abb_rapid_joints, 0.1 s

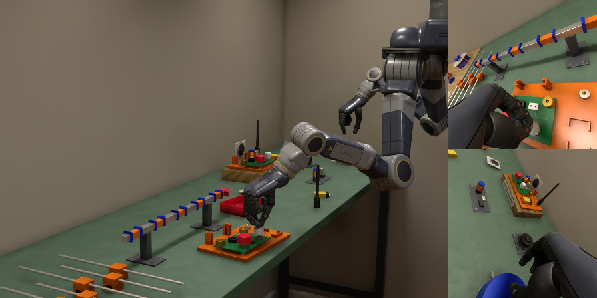R joints 85 45 -55 93 74 -97 -55, 403 -402 138, 0 0 -100, 70 71 0, 17, tips 15 25 124, 15 70 126, 6 43 74, -10 40 66, -21 39 59. L joints 90 33 -30 80 31 -74 -24, 323 646 68, 0 1 -100, -82 -57 0, 0, tips 15 -42 123, 24 -50 125, 6 -50 124, -10 -41 60, -21 -40 54. Torso joints 621. Base. Camera -279 1996 533, 45 -87 -19, -89 -46 1
T_ROB_R: MoveAbsJ [85.4,45.1,-55.2,92.5,73.6,-96.7,-55.3], vmax, fine, tool0;
T_ROB_R: g_MoveTo 16.6;
T_ROB_R: Set_thumb [15.1,25.1,124.0];
T_ROB_R: Set_index [15.0,70.2,125.6];
T_ROB_R: Set_middle [6.5,43.3,74.1];
T_ROB_R: Set_ring [-9.9,40.1,66.1];
T_ROB_R: Set_little [-21.1,39.2,59.2];
T_ROB_L: MoveAbsJ [90.1,33.2,-30.5,79.9,31.5,-74.2,-23.6], vmax, fine, tool0;
T_ROB_L: g_MoveTo 0.0;
T_ROB_L: Set_thumb [15.1,-41.6,123.0];
T_ROB_L: Set_index [23.5,-49.7,125.1];
T_ROB_L: Set_middle [5.8,-49.8,124.5];
T_ROB_L: Set_ring [-9.6,-41.1,59.6];
T_ROB_L: Set_little [-21.3,-40.3,53.9];
Set_torso [621.5];
Set_base [0.0,0.0,0.0];

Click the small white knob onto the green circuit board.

T_ROB_R: MoveAbsJ [85.2,45.1,-55.2,92.6,73.5,-96.7,-55.0], vmax, fine, tool0;
T_ROB_R: g_MoveTo 16.3;
T_ROB_R: Set_thumb [15.0,25.3,124.0];
T_ROB_R: Set_index [14.8,70.3,125.5];
T_ROB_R: Set_middle [6.4,43.4,74.1];
T_ROB_R: Set_ring [-9.9,40.2,66.1];
T_ROB_R: Set_little [-20.8,39.1,59.3];
T_ROB_L: MoveAbsJ [89.8,32.8,-30.5,78.2,31.3,-73.3,-24.1], vmax, fine, tool0;
T_ROB_L: Set_thumb [15.7,-46.2,121.6];
T_ROB_L: Set_index [22.9,-47.9,124.5];
T_ROB_L: Set_middle [5.8,-47.9,124.0];
T_ROB_L: Set_ring [-9.6,-41.7,60.0];
T_ROB_L: Set_little [-21.1,-40.2,54.6];
